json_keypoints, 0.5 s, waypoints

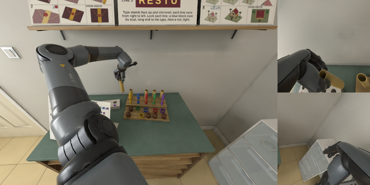R 544 -205 431, 0 0 -100, 100 0 0, 96, tips 17 -13 122, 29 106 123, 6 107 125, -18 107 121. L 405 691 251, -1 0 -100, 7 -100 0, 22, tips 17 -28 123, 25 -67 124, 6 -68 125, -14 -43 56. Base. Head 52 37. Camera 104 69 636, 49 63 -60, 79 -62 0
{"right": {"points": [543.7, -204.7, 550.6, 485.5, -204.6, 430.7, 601.5, -204.8, 430.6], "thumb": [16.8, -12.7, 121.9], "index": [29.1, 106.0, 123.5], "middle": [5.6, 107.0, 124.6], "ring": [-18.0, 106.8, 121.1]}, "left": {"points": [406.7, 691.0, 371.4, 406.8, 670.3, 251.3, 403.9, 712.5, 251.5], "thumb": [16.7, -28.3, 123.2], "index": [25.3, -66.6, 124.0], "middle": [5.6, -67.6, 124.7], "ring": [-13.5, -42.6, 56.3]}, "base": [0.0, 0.0, 0.000], "head": [0.908, 0.647]}

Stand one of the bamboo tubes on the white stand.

{"right": {"points": [543.5, -205.3, 550.4, 485.5, -205.2, 430.4, 601.5, -205.4, 430.4]}, "left": {"points": [294.5, 742.0, 361.4, 295.5, 727.9, 241.4, 289.2, 755.5, 241.5], "thumb": [20.9, -59.1, 110.8], "index": [24.3, -51.1, 119.1], "middle": [5.6, -50.3, 117.6], "ring": [-13.3, -41.5, 57.0]}, "base": [0.7, 0.0, -0.001]}
